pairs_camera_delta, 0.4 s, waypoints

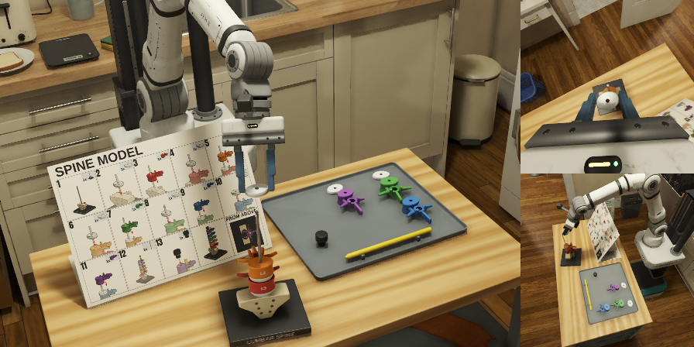R -7 21 1356, 6 100 2, -100 5 4, 41. Base. Camera 1893, -6 -84 -54

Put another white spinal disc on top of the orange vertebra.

position x=+0 y=+11 z=-1 rotation rx=+0.2 ry=+0.1 rz=+0.4 grip=-10 | base forward=+0 left=+0 turn_left=+0.0
